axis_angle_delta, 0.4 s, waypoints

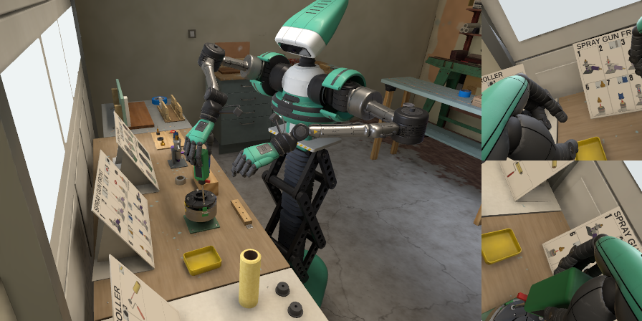R 536 52 302, -2 -3 -100, 92 39 -3, 36, tips 14 20 124, 21 70 126, 4 73 125, -15 73 121, -28 67 109. L 507 225 320, 26 -38 -89, -95 5 -30, 13, tips 15 -27 124, 15 -67 126, 7 -43 74, -10 -41 66, -22 -39 60. Base. Camera 1074 959 832, -55 -71 -45, -80 60 3

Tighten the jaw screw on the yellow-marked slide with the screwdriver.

right position: 0.0 0.2 1.7; rotation: 0.05 -0.07 1.00 5.0; gripper: 2.1; thumb: 0.5 3.9 -1.4; index: -0.1 -2.0 -0.6; middle: 0.0 -1.3 -0.4; ring: 0.2 -0.5 -0.1; little: 0.0 0.0 0.0
left position: -0.2 0.0 0.0; rotation: 0.01 -1.00 0.08 0.1; gripper: 1.3; thumb: 0.0 0.0 0.0; index: -0.1 0.0 0.0; middle: -0.1 0.0 0.0; ring: 0.0 0.0 0.0; little: 0.0 0.0 0.0
base: 0.0 0.0 0.0
